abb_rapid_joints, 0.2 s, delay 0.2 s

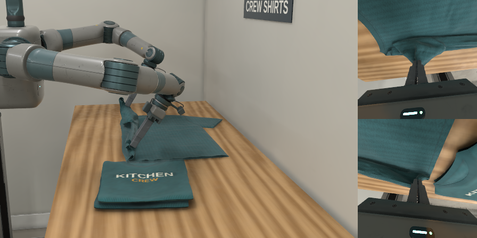R joints 87 40 -102 98 -66 96 -124, 474 -229 60, -56 0 -83, 1 -100 0, 3. L joints 99 42 -111 102 -62 91 -126, 484 250 103, -49 0 -87, 0 -100 -1, 3. Torso joints 684. Base. Camera 369 -1788 564, 17 95 -26, 99 -17 0
T_ROB_R: MoveAbsJ [87.1,40.2,-101.6,98.2,-65.6,95.7,-123.6], vmax, fine, tool0;
T_ROB_R: g_MoveTo 3.0;
T_ROB_L: MoveAbsJ [99.1,42.3,-111.0,101.7,-61.9,91.1,-125.5], vmax, fine, tool0;
T_ROB_L: g_MoveTo 3.4;
Set_torso [683.5];
Set_base [0.0,0.0,0.0];

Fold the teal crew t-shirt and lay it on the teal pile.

T_ROB_R: MoveAbsJ [88.3,45.3,-101.4,112.4,-72.2,89.4,-115.1], vmax, fine, tool0;
T_ROB_R: g_MoveTo 0.0;
T_ROB_L: MoveAbsJ [99.9,49.7,-112.3,123.1,-68.0,83.3,-112.4], vmax, fine, tool0;
T_ROB_L: g_MoveTo 2.9;
Set_base [0.2,0.0,0.0];
